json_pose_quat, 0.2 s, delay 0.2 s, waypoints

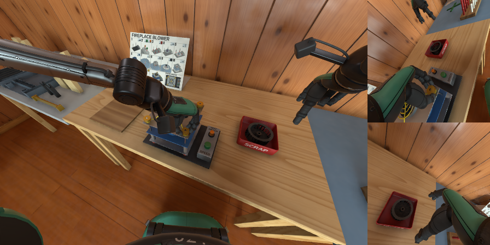R 438 -323 228, 0 0 -100, 82 -57 0, 96, tips 15 -12 123, 23 106 124, 6 106 126, -10 40 66, -22 39 60. L 383 20 169, 2 0 -100, -56 83 -1, 18, tips 14 -29 124, 24 -63 126, 6 -62 125, -10 -43 56, -22 -42 51. Base. Head 4 41. Camera 143 5 481, 65 5 -75, 7 -100 -1
{"right": {"position": [0.438, -0.323, 0.228], "rotation": [0.000, -0.886, -0.464, 0.002], "gripper": 0.096, "thumb": [0.015, -0.012, 0.123], "index": [0.023, 0.106, 0.124], "middle": [0.006, 0.106, 0.126], "ring": [-0.010, 0.040, 0.066], "little": [-0.022, 0.039, 0.060]}, "left": {"position": [0.383, 0.020, 0.169], "rotation": [0.008, -0.295, 0.956, -0.001], "gripper": 0.018, "thumb": [0.014, -0.029, 0.124], "index": [0.024, -0.063, 0.126], "middle": [0.006, -0.062, 0.125], "ring": [-0.010, -0.043, 0.056], "little": [-0.022, -0.042, 0.051]}, "base": [0.000, 0.000, 0.000], "head": [0.070, 0.717]}

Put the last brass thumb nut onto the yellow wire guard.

{"right": {"position": [0.438, -0.322, 0.229], "middle": [0.006, 0.107, 0.125], "little": [-0.021, 0.039, 0.060]}, "left": {"position": [0.385, 0.020, 0.168], "rotation": [0.009, -0.001, 1.000, -0.003], "gripper": 0.004, "thumb": [0.017, -0.047, 0.119], "index": [0.022, -0.052, 0.123], "middle": [0.006, -0.056, 0.123], "ring": [-0.010, -0.042, 0.056], "little": [-0.021, -0.041, 0.052]}, "base": [0.000, 0.000, 0.001]}
